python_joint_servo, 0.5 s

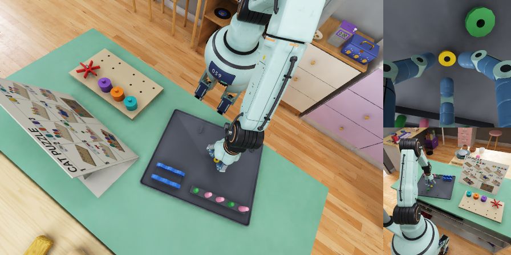R joints -25 40 101 -6 31 -63, 438 221 36, 0 0 -100, -6 100 0, 32, tips 0 -24 146, 21 12 146, -20 12 146. Torso joints 274. Base. Camera 697 154 688, -41 -13 -90, -57 81 14
arm.servo_j([-0.441, 0.705, 1.766, -0.112, 0.545, -1.098])
arm.gripper.move(0.032)
arm.move_thumb(0.000, -0.024, 0.146)
arm.move_index(0.021, 0.012, 0.146)
arm.move_middle(-0.020, 0.012, 0.146)
torso.move(0.274)
base.move(0.000, 0.000, 0.000)

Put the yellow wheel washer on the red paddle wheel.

arm.servo_j([-0.440, 0.736, 1.764, -0.117, 0.517, -1.093])
arm.gripper.move(0.025)
arm.move_thumb(0.000, -0.021, 0.146)
arm.move_index(0.017, 0.010, 0.146)
arm.move_middle(-0.017, 0.010, 0.146)
